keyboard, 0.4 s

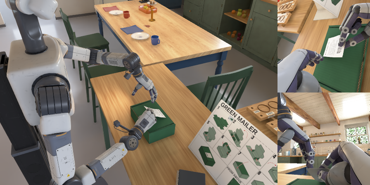R 37 785 884, 21 34 92, 65 -75 13, 0, tips 16 41 124, 17 52 125, 6 45 63, -10 43 56, -22 42 51. L 12 771 981, -17 98 5, -93 -18 31, 96, tips 15 13 123, 22 -105 124, 4 -107 125, -12 -107 121, -28 -103 103. Base. Camera 1700, -1 60 80, 100 2 0

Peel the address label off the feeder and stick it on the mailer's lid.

R> a7 f19 s3 L> d19 f15 s36 q5
